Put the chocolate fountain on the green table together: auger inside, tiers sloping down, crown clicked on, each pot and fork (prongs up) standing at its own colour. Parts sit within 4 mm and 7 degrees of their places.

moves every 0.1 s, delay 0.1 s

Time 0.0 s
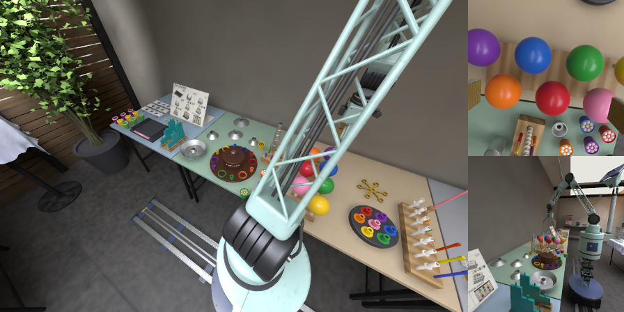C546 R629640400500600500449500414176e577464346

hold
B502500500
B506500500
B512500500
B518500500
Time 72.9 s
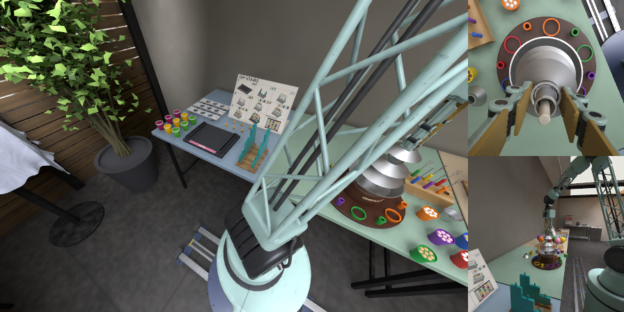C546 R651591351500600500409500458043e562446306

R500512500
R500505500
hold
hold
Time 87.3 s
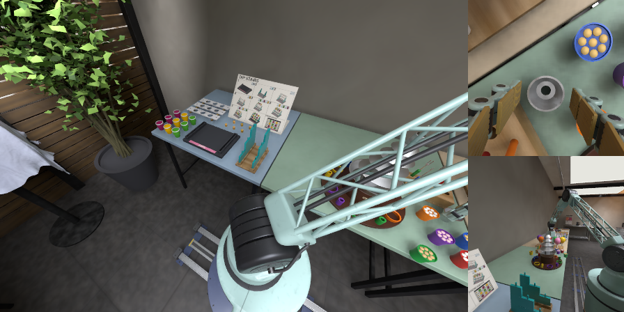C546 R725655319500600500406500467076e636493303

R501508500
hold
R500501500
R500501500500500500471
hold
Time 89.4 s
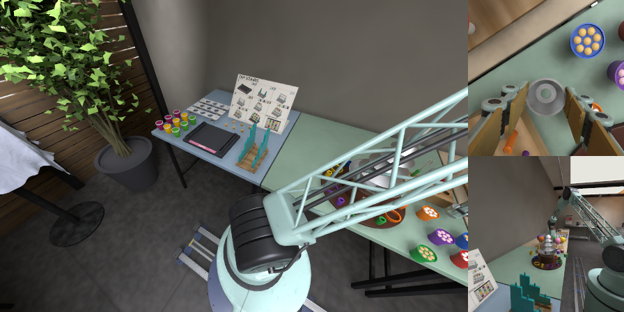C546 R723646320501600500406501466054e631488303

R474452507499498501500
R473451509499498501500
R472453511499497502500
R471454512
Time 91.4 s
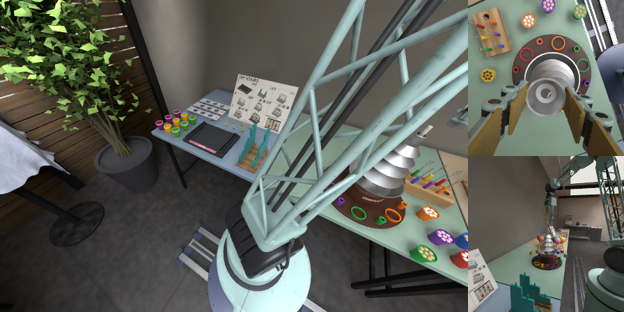C546 R659557348502600499413501451054e554443300

R483506508501498502500
R492508504
hold
R500503500
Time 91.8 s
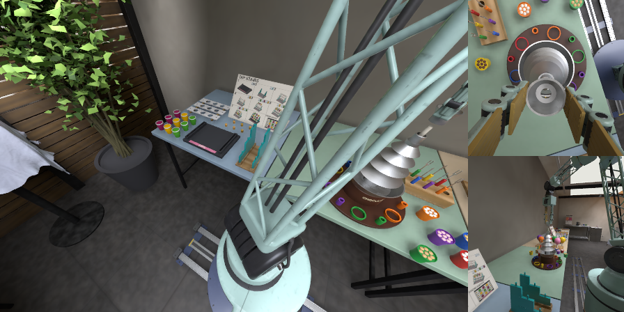C546 R651558351501600500414501449054e549442300

hold
hold
R500507501
R500515501
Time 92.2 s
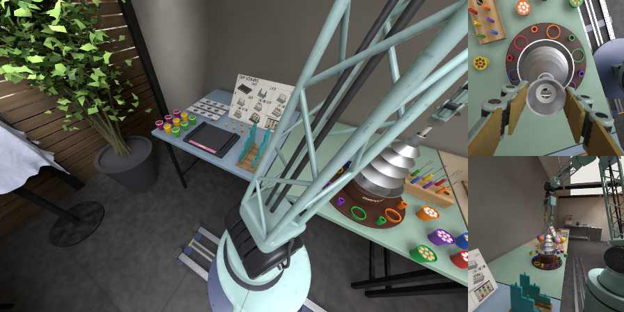C546 R651559351500600500414500449054e550442300

R501520500
R500518499
R500515500
R500514500
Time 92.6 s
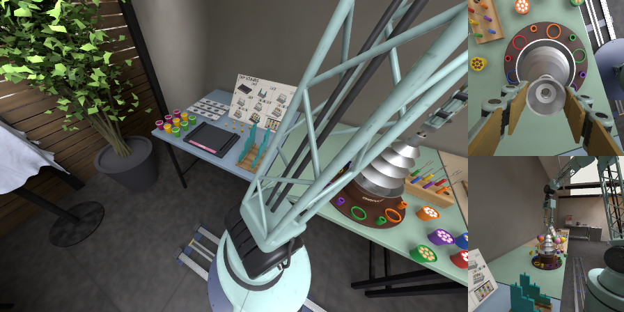C546 R651566351500600500414500449054e552443301

R500513500
R500514500
R500512500
R500511500
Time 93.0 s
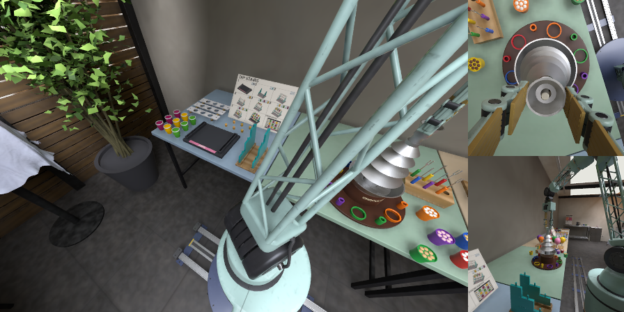C546 R651572352500600500414500449054e554444302

R499506500
R500502500
hold
hold
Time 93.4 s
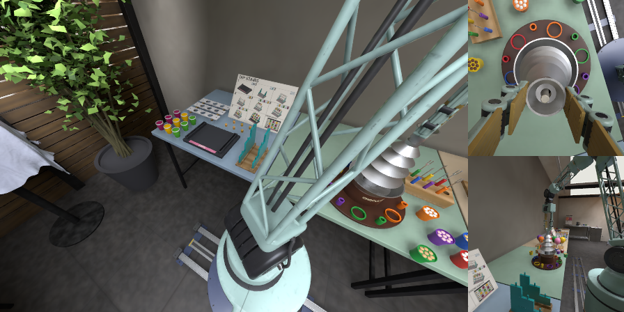C546 R651574351500600500414500449054e554444302

R500501500500500500510
hold
hold
hold
R500499500
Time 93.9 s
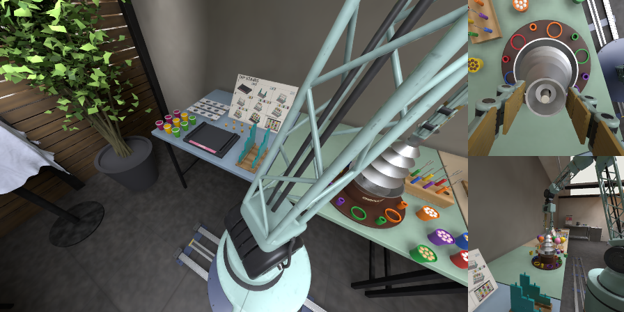C546 R651575351500600500414500449064e554444302

R500493500
R500487500
R500485500
R500488501
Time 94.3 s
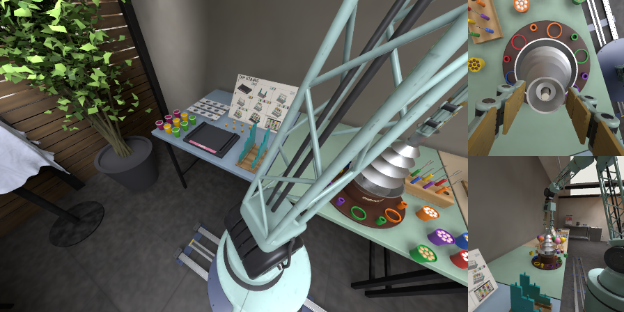C546 R651571351500600500414500449064e553443302

R500493501
hold
hold
R500500499500500500475
hold
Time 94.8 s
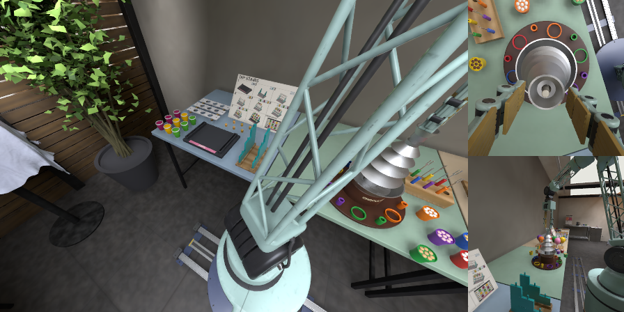C546 R651569352500600500414500449064e552443301

R500500500
hold
hold
hold
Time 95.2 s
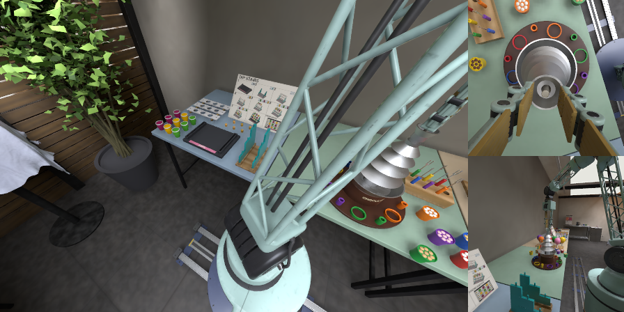C546 R651569352500600500414500449039e552443301

R500501500
R500504500
R500507500
R500510500
R500510500
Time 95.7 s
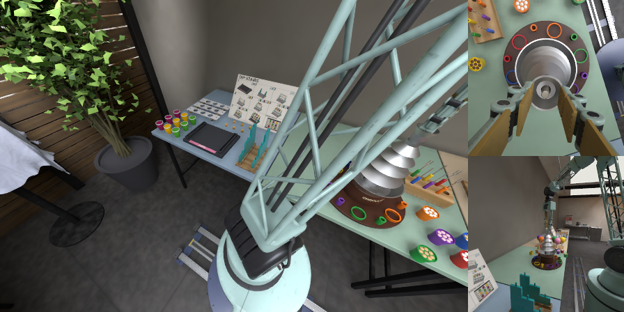C546 R651570352500600500414500449039e553443301

R500514500
R500516500
hold
R501517500
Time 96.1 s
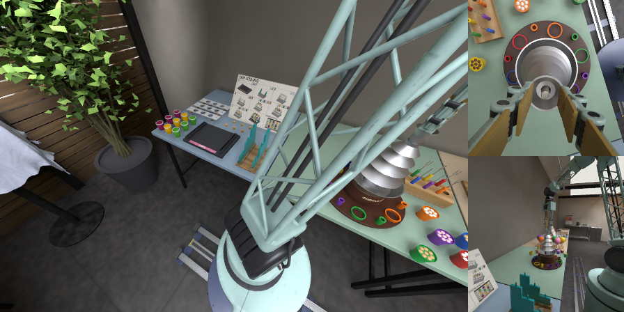C546 R651571352501600500414501449040e553443302

hold
hold
R500510500
R500504500
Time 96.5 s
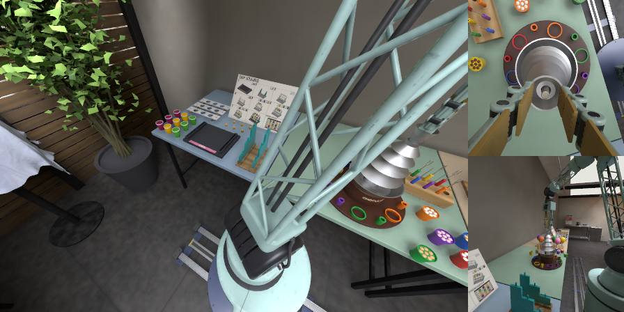C546 R651570352500600500414500449040e553443302

R500500500
R500496500500500500525
hold
R500497500
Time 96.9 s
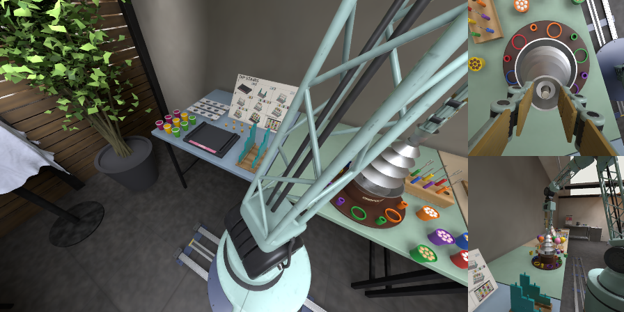C546 R651570352500600500414500449039e553443301

hold
hold
hold
R500501500
R500505500
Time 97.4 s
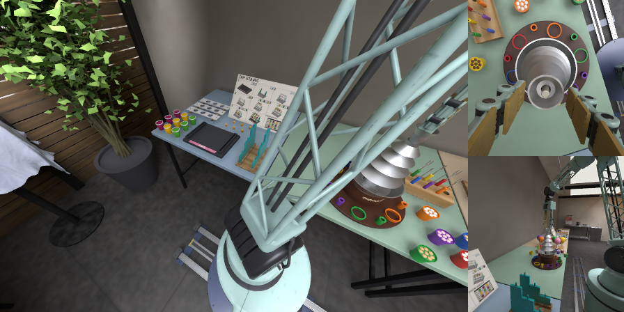C546 R651569352500600500414500449064e552443301

R500508500
R501509500
R500507500
R500505500
